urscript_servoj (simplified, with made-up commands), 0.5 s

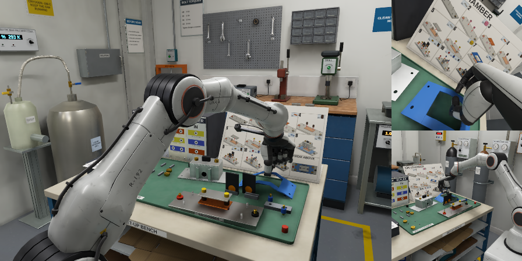R joints 19 41 70 6 40 -36, 820 -205 44, 0 0 -100, 100 -7 0, 2, tips 25 48 155, 26 81 157, 9 63 90, -14 59 80, -31 59 73. Torso joints 439. Base. Camera -169 -343 491, 88 40 -27, 40 -91 -3
servoj([0.3356, 0.7108, 1.2131, 0.1049, 0.7012, -0.6280])
rq_move(250)
set_thumb([0.025, 0.048, 0.155])
set_index([0.026, 0.081, 0.157])
set_middle([0.009, 0.063, 0.090])
set_ring([-0.014, 0.059, 0.080])
set_little([-0.031, 0.059, 0.073])
set_torso([0.439])
set_base([0.000, 0.000, 0.0000])

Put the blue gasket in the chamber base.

servoj([0.3340, 0.6528, 1.0680, -0.0235, 0.9324, -0.6115])
rq_move(255)
set_thumb([0.026, 0.056, 0.151])
set_index([0.027, 0.074, 0.154])
set_middle([0.009, 0.064, 0.089])
set_ring([-0.015, 0.061, 0.079])
set_little([-0.030, 0.059, 0.073])
